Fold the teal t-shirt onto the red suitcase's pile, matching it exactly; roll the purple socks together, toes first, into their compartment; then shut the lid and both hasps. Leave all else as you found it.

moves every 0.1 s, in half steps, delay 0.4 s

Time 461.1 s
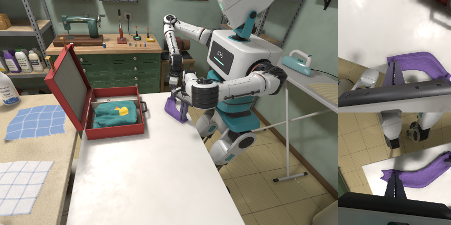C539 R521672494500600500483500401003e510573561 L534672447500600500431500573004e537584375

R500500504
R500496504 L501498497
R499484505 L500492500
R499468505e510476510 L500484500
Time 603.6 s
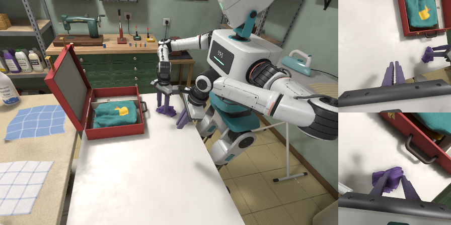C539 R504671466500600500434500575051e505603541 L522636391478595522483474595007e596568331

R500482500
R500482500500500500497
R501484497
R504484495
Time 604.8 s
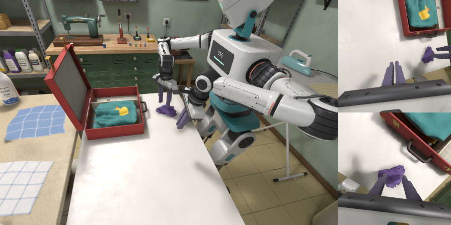C539 R507661463500600499434500575055e503599538 L522636391478595522483474595007e596568331

R518488483
R506496494500500500497
hold
R498500501500500500497
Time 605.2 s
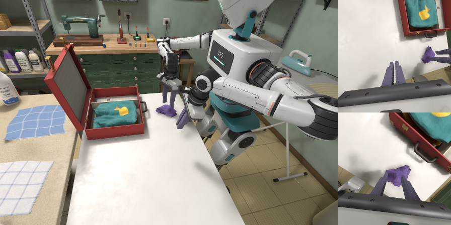C539 R513657457500600499434500575049e502598532 L522636391478595521483474595007e596568331

hold
R500500500500500500497
hold
R500500500500500500497
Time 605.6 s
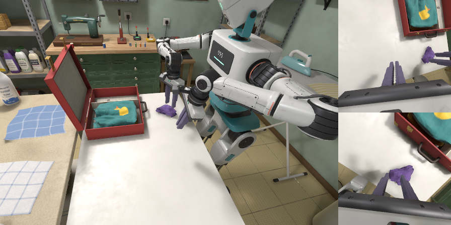C539 R515655455499600500434500575043e502597529 L522636391478595521483474595007e596568331

hold
R501506502500498500495
R504518502500490500500
R507528505500484500500
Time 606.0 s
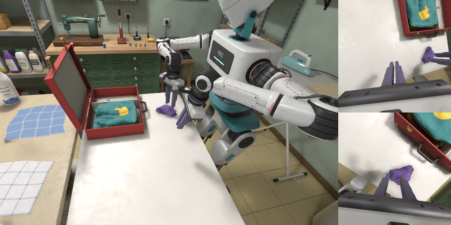C539 R515655455499600500434500575037e502597529 L522636391478595522483474595007e596568331

R508530507500482500500
R507528505500482500496
R505526504500484500500e501504506
R505526504500484500500
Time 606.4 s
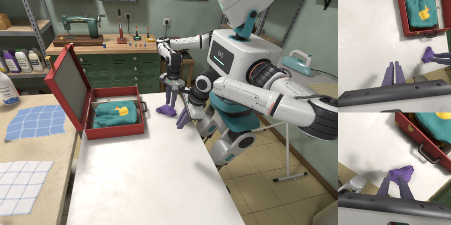C539 R515657455499600500432500573029e502598529 L522636391478595522483474595007e596568331

R504524502500484500500
R501522502500486500500
R500520500
R500520500
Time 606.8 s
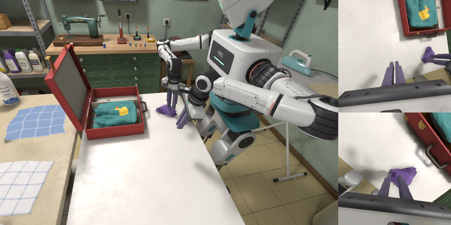C539 R517663456500600500423500564025e502600530 L522636391478595522483474595007e596568331

R500520500
R500518500
R500516500500500500497
R500516500
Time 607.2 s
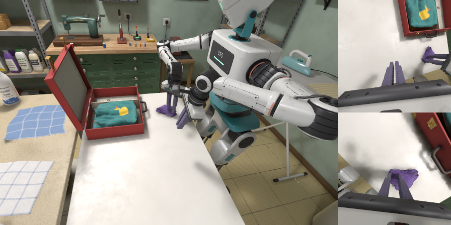C539 R517668457500600500417500556025e503602531 L522636391478595522483474595007e596568331

R500514500
R500512500500500500496
hold
hold
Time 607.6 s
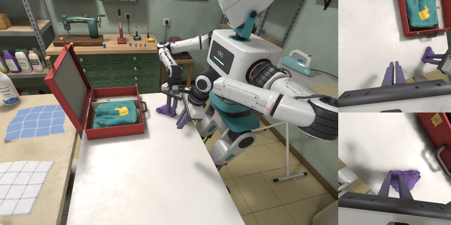C539 R517672457500600500417500556025e503604531 L522636391478595522483474595007e596568331

hold
hold
R500508500499500498503
R500508500499500498490
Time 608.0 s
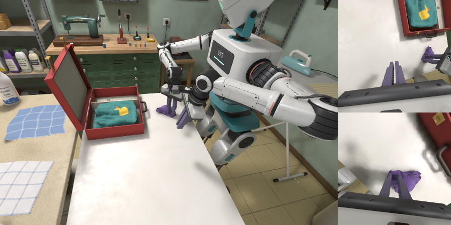C539 R517674457499600500417499556021e504605531 L522636391478595522483474595007e596568331

R500508500499500498490
R501508502499500498497
hold
hold
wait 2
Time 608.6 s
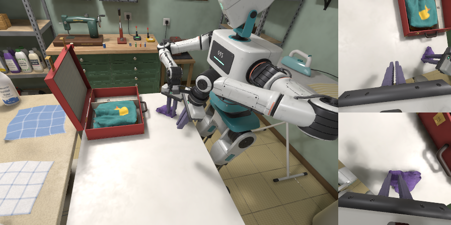C539 R517674457499600500417499556016e504605531 L522636391478595522483474595007e596568331

hold
R498506501500502500497
hold
hold
